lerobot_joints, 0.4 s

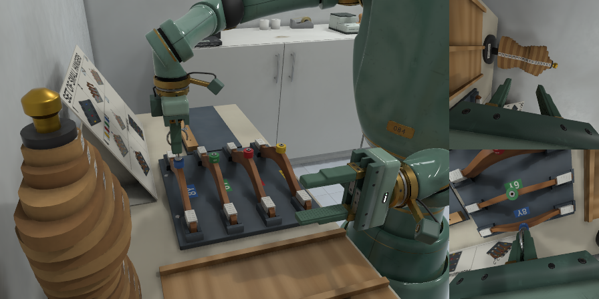R joints 80 38 -81 77 110 -104 -85, 557 -258 132, 0 0 -100, 41 91 0, 3. L joints 38 37 -68 111 -34 -52 15, 540 78 189, 93 -36 0, 0 0 100, 52. Torso joints 354. Base. Camera 869 322 487, -53 -70 -49, -80 60 0
{"right_j1.pos": 80.4, "right_j2.pos": 38.2, "right_j3.pos": -81.4, "right_j4.pos": 76.9, "right_j5.pos": 110.5, "right_j6.pos": -103.7, "right_j7.pos": -85.2, "right_grip.pos": 3, "left_j1.pos": 38.2, "left_j2.pos": 36.8, "left_j3.pos": -68.3, "left_j4.pos": 111.1, "left_j5.pos": -34.4, "left_j6.pos": -51.7, "left_j7.pos": 15.0, "left_grip.pos": 47, "t1.pos": 354.0, "forward.pos": 0.0, "left.pos": 0.0, "turn_left.pos": 0.0}

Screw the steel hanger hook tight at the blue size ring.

{"right_j1.pos": 84.1, "right_j2.pos": 38.1, "right_j3.pos": -88.0, "right_j4.pos": 76.5, "right_j5.pos": 112.4, "right_j6.pos": -99.5, "right_j7.pos": -31.8, "right_grip.pos": 0, "left_j1.pos": 38.2, "left_j2.pos": 36.8, "left_j3.pos": -68.3, "left_j4.pos": 111.0, "left_j5.pos": -34.5, "left_j6.pos": -51.5, "left_j7.pos": 15.1, "left_grip.pos": 47, "t1.pos": 354.3, "forward.pos": 0.0, "left.pos": 0.2, "turn_left.pos": 0.0}
